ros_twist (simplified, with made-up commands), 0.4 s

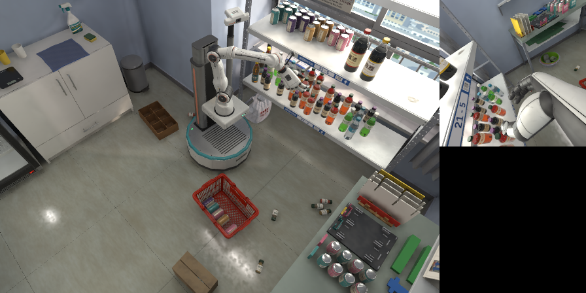R 514 328 1016, 16 82 -54, 85 -40 -34, 60, tips 21 26 176, 34 107 178, 9 107 177, -14 57 94, -30 56 85. Base. Camera 1251 -1132 2333, -44 40 -81, 67 74 1

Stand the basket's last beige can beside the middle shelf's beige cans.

twist: {linear: {x: 0.048, y: -0.105, z: -0.161}, angular: {x: -0.18, y: 0.29, z: -0.38}}
gripper: {position: 0.060}
thumb: {thumb_x: 0.000, thumb_y: 0.000, thumb_z: 0.000}
index: {index_x: 0.000, index_y: 0.000, index_z: 0.000}
middle: {middle_x: 0.000, middle_y: 0.000, middle_z: 0.000}
ring: {ring_x: 0.000, ring_y: 0.000, ring_z: 0.000}
little: {little_x: 0.000, little_y: 0.000, little_z: 0.000}
cmd_vel: {linear: {x: 0.000, y: 0.000}, angular: {z: 0.000}}
